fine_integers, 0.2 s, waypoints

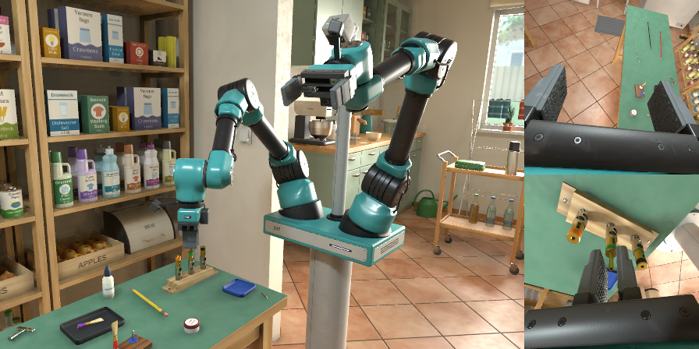R 695 -31 112, 0 0 -100, -75 -66 0, 14. L 714 347 512, 92 7 -39, 8 -100 1, 94. Camera 1364 788 518, -74 -64 -20, -65 76 3
69470,-3113,11224,28585,-12966,27,1435,71441,34706,51156,-25920,-1203,-17096,9400

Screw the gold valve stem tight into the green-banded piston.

69481,-3094,11224,30740,-6363,37,1435,71445,34698,51158,-25920,-1203,-17096,9400
